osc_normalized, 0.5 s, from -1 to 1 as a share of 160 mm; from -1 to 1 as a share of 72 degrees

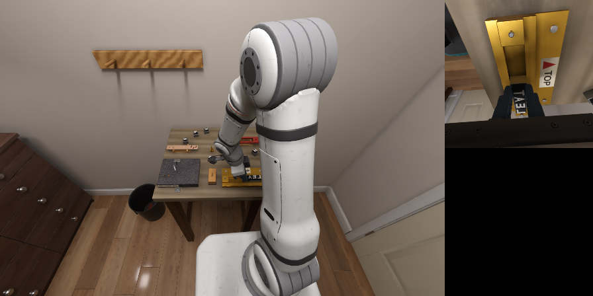R 394 22 48, -2 -36 -93, 100 -6 0, 20. Camera 2 145 678, 66 -5 -75, -7 -100 0

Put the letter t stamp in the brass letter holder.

[0.001, 0.002, -0.021, 0.002, -0.001, 0.000, 0.36]
